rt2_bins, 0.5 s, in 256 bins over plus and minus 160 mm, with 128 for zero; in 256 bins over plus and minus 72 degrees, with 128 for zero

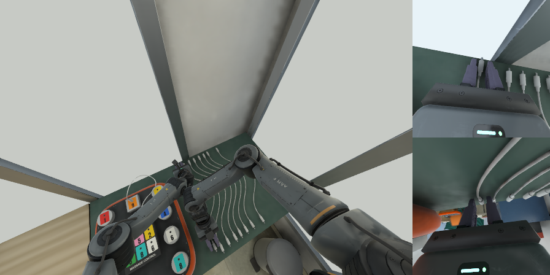R 171 -45 848, -72 0 -69, 0 -100 0, 25. L 622 -45 848, 77 1 -64, 2 -100 0, 23. Base. Camera 224 -33 1671, 51 -27 -82, -46 -89 0

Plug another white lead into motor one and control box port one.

0 128 128 130 128 128 128 255 128 128 131 128 128 128 255 128 128 128
